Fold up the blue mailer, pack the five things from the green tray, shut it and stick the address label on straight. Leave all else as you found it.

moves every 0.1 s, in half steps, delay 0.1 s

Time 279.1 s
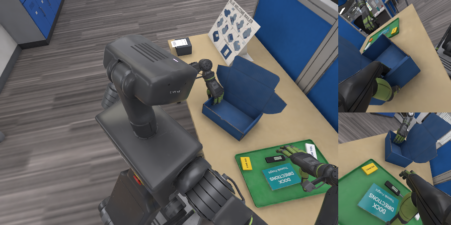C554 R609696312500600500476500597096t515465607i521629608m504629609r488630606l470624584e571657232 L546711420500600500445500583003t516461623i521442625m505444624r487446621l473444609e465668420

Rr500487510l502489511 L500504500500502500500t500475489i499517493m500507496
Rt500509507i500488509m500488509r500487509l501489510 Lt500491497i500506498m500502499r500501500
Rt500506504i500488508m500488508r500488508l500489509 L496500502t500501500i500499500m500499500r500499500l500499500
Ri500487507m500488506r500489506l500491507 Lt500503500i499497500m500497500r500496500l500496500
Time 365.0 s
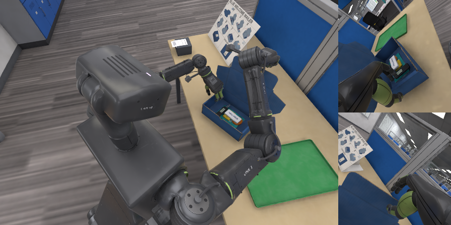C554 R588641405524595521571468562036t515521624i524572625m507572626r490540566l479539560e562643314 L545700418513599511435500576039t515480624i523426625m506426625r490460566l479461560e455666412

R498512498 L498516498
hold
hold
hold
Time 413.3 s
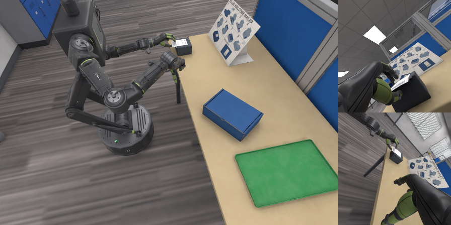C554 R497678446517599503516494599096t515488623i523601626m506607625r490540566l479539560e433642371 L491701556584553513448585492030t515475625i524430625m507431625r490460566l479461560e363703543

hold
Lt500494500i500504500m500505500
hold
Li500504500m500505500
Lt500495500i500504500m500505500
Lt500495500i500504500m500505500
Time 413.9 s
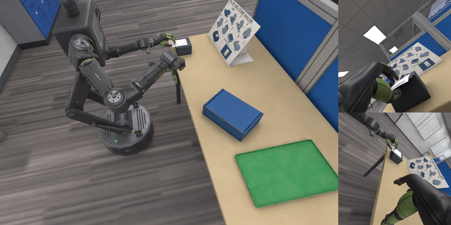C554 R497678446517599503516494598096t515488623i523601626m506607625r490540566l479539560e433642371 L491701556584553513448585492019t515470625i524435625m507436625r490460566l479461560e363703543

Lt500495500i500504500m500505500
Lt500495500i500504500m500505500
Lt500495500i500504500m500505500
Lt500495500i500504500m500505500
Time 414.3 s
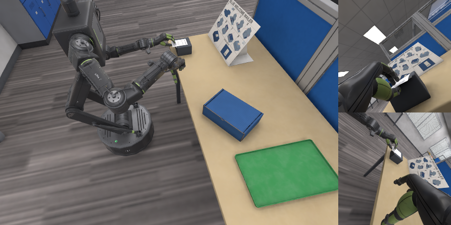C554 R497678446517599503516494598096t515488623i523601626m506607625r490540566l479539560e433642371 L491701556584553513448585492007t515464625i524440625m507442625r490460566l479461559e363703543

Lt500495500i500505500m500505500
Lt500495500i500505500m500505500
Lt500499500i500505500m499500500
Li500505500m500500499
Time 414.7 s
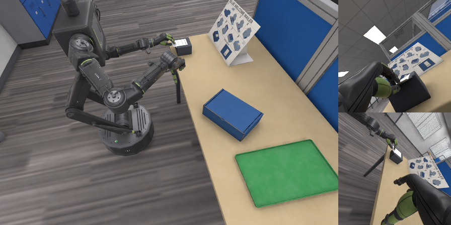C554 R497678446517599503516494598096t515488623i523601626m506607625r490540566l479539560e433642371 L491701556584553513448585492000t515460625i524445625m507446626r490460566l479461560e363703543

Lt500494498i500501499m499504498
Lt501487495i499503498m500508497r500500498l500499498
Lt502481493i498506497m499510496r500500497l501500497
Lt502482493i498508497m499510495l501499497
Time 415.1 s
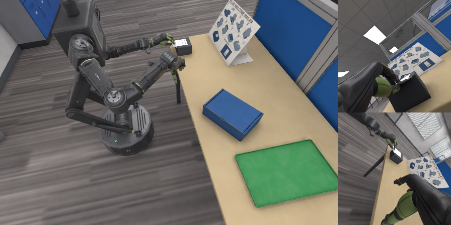C554 R497678446517599503516494598096t515488623i523601626m506607625r490540566l479539560e433642371 L491701556584553513448585492000t515458624i524446625m507446626r490459565l478461558e363703543

Lr500500497l501499497
Lt501484494m499511495r500500497
Ll500500498
Lr500500497l500500498
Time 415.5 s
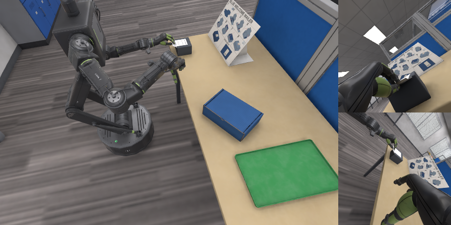C554 R497678446517599503516494598096t515488623i523601626m506607625r490540566l479539560e433642371 L491701556584553513448585492000t515457624i524446625m506447626r490459561l479460555e363703543

L500492502
L502476502r500499497l500499498
L506460503
L510452503
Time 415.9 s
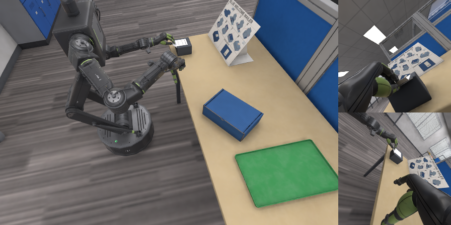C554 R497678446517599503516494598096t515488623i523601626m506607625r490540566l479539560e433642371 L492698556584553513447585492000t515457624i524447625m506447626r491459558l479459553e364703547

L510444503r499499499l500499499
L504432502
L498430502
L492422499t502483493m500508495r500499499l500500499e520488553
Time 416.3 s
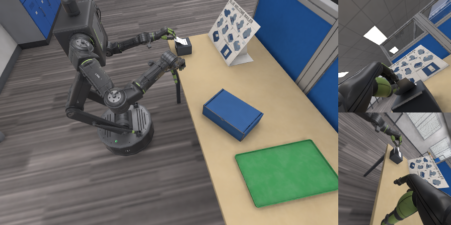C554 R497678446517599503516494598096t515488623i523601626m506607625r490540566l479539560e433642371 L494686556584553513448585492000t515458625i524447625m506448626r490458557l478458552e368702556

L486420498e518486553
L482418498e519486547
L482436500e516488534
L490468501
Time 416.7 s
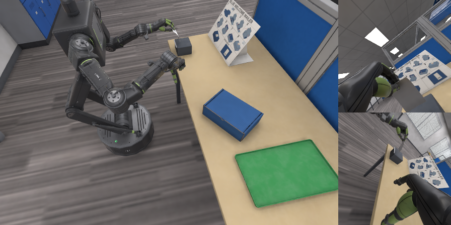C554 R497678446517599503516494599096t515488623i523601626m506607625r490540566l479539560e433642371 L491669555584553513448585492000t515458624i524447625m507448625r490457556l478458551e372699566

hold
hold
hold
B500499500
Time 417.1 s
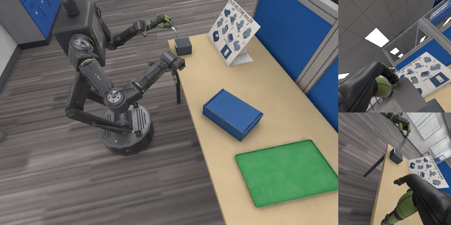C554 R497678446517599503516494599096t515488623i523601626m506607625r490540566l479539560e433642371 L491667555584553513448585492000t515458624i524447625m507448625r490457556l478458551e372698566

B500496502
B501491504
B501486505
B501482507
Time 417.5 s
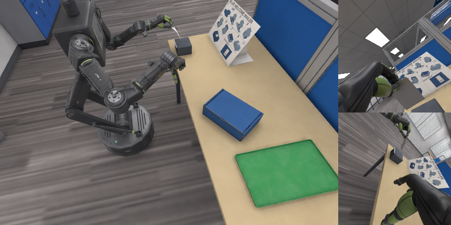C554 R498678445517599503515494599096t515488623i523601626m506607625r490540566l479539560e435642368 L491667555584553513448585491000t515458624i524447625m507448625r490457556l478458551e372698563

B502477509
B502472511
L498498498 B502468513
B503465514
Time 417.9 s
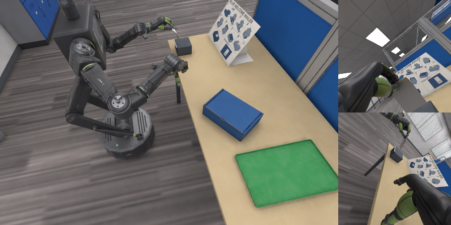C554 R502678438516599504513494599096t515488623i523601626m506607625r490540566l479539560e442642359 L491668548583553516448585490000t515458624i524447625m507448625r490457556l478458551e373698551

B503461515
B503457517
B504453519
B505450520
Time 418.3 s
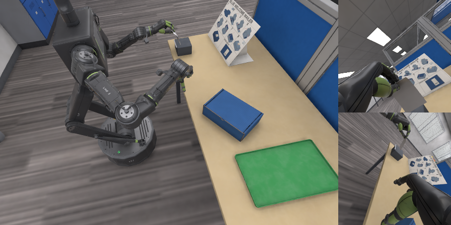C554 R508678428516599505508494600096t515488623i523601626m506607625r490540566l479539560e453642345 L493667536582553520449585487000t515458624i524447625m507448625r490457556l478458551e374698534

B505447521
B504444522
B504442523
B505439524
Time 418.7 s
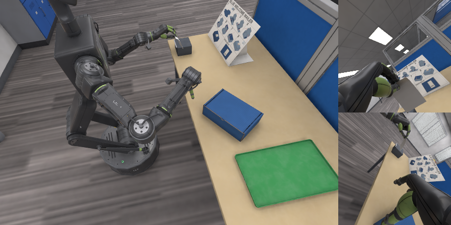C554 R519678414516599506501494600096t515488623i523601626m506607625r490540566l479539560e469642328 L496667522581553525449585484000t515458624i524447625m507448625r490457556l478458551e377699511

B506437525
B506436526
B506435526
B506434526
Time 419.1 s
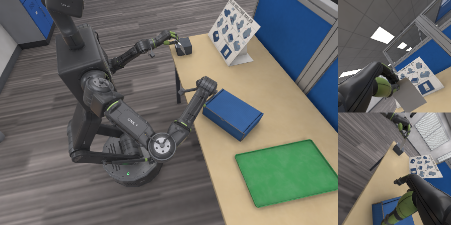C554 R531678399515599507493494600096t515488623i523601626m506607625r490540566l479539560e489642309 L500667505579553531451585480000t515458624i524447625m507448625r490457556l478458551e383698485

B506434526
B506434527
B506433527
B506434526
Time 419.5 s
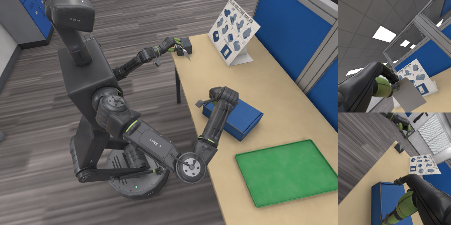C554 R546678385515599508485494599096t515488623i523601626m506607625r490540566l479539560e511642292 L506667487576553538453585476000t515458624i524447625m507448625r490457556l478458551e391699458

B505435526
B505436526
B506437525
B506439524
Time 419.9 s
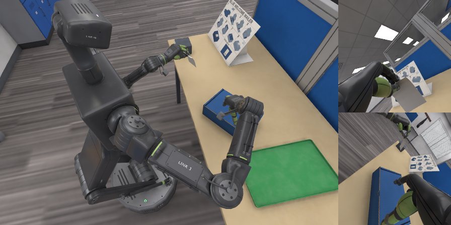C554 R561678372514599509477494597096t515488623i523601626m506607625r490540566l479539560e533642277 L513667471573553544455585472000t515458624i524447625m507448625r490457556l478458551e401699433

B505441523
B504444522
B504446522
B504449521
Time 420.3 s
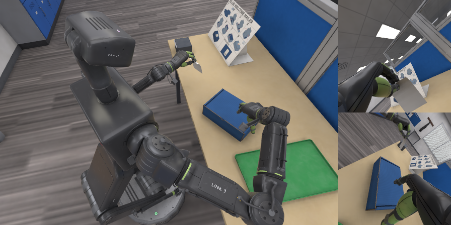C554 R576678361513599510471494595096t515488623i523601626m506607625r490540566l479539560e554642265 L521667457569553549457585469000t515458624i524447625m507448625r490457556l478458551e411698411

B504452519
B504455517
B504459516
B503463515
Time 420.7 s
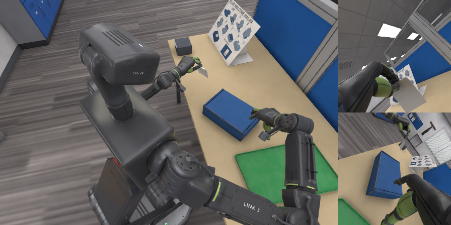C554 R588678353513599511465494594096t515488623i523601626m506607625r490540566l479539560e572642256 L528667445567553553459585467000t515458624i524447625m507448625r490457556l478458551e421698394

B502468513
B502471512
B502475510
B502480508
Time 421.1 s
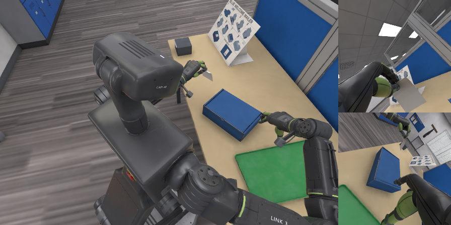C554 R596678349512599512462494592096t515488623i523601626m506607625r490540566l479539560e583642251 L533667439564553555460585465000t515458624i524447625m507448625r490457556l478458551e427698384

B501485506
B501489504
B500494502
hold
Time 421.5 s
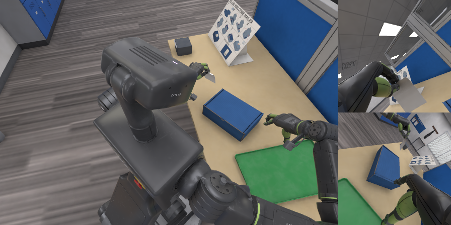C554 R600678347512599512460494591096t515488623i523601626m506607625r490540566l479539560e588642249 L536667435563553556461585465000t515458624i524447625m507448625r490457556l478458551e430698380

hold
hold
hold
hold
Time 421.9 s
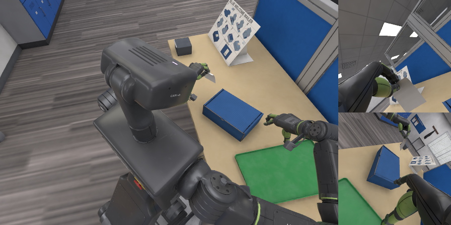C554 R600678347512599512460494591096t515488623i523601626m506607625r490540566l479539560e587642249 L535667435564553556461585464000t515458624i524447625m507448625r490457556l478458551e430699380

R506504531496488503500t500509502i500493500m500490500 L526498467
R512508564489476507500t500512502i500491500m500488500 L554500434e559516459
R517510579487470508500t500513501m500488500 L568502424500498500500e560510471
R517510577487470508500t500511500i500492499m500488500 L568502424e553502492
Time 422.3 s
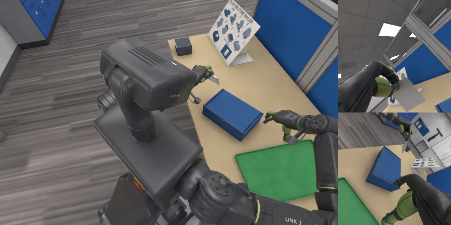C554 R602680355507599508450497586082t515497625i523593626m506597625r490540566l479539560e591645267 L543668426563553556461585464000t515458624i524447625m507448625r490457556l478458551e440701374

R515510576487470507500t500509499i500490499m500488500 L566500421e552496504
R512506570489472505500t500510500i500490500m500488500 L564500421e555492511
R505500541494484503500t500511500i501488500m500488500 L562500423500500500500e558488517
R499500512t500511500i500488500m500488500 L564500421e566484520
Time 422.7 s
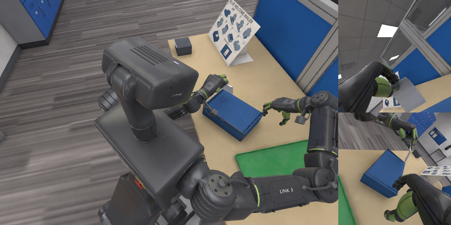C554 R605682371500600500432500574057t515510625i523582625m506582625r490540566l479539560e590643291 L558668409563553557461585464000t515458624i524447625m507448625r490457556l478458551e452699376

Rt500510500i500488500m500488500 L566500421500500500500e570482504
Rt500509500i500488500m500488500 L561500427e567488480
Rt500510500i500495500m500495500 L536498454500500500500e541494477
Rt500506500i500498500
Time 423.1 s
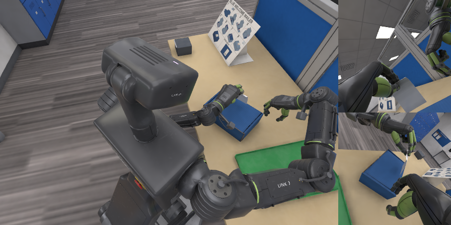C554 R606683371500600500432500573030t515522625i524567626m506567626r490540566l479539560e590643291 L572669393562553558461585464000t515458624i524447625m507448625r490457556l478458551e464697373

Rt501509498i499494499m500494498r500500499l500500499 L498498502
Rt500503500i500498500m500497500l501500500
Rt501510498i500495499m500495499l500500499
Rt500499501i501501501m500501501l500500501 Li498508496m499508496
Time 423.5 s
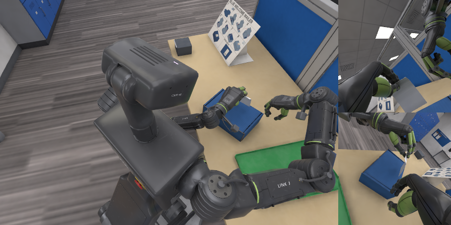C554 R605682371500600500432500574018t515530624i523563625m506563625r490540566l479539559e590643291 L573669393562553558461585464000t515458624i524447625m507448625r490457556l478458551e464697373

Ri500501500
R498496502t499496501
Ri500501500m500501500
Rl501500500
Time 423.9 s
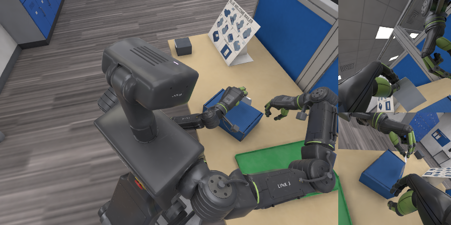C554 R606682371500600500432500574019t515529625i523564625m506564625r490540566l478539560e590643291 L573669393562553558461585464000t515458624i524447625m507448626r490457556l478458551e464697373

R496498500 L496498500
hold
L498508502
L497526506500504500500
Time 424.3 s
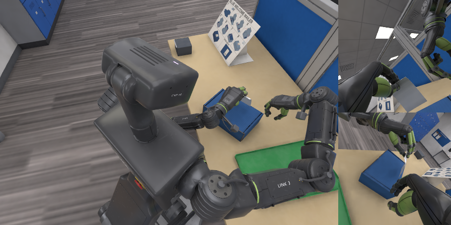C554 R605682371500600500432500574020t515529624i524564625m506564625r490540566l479539560e590643291 L573669393562553558461585464000t515458624i524447625m507448626r490457556l478458551e464697373

L493538505
L486540496
L481536488
L478532481
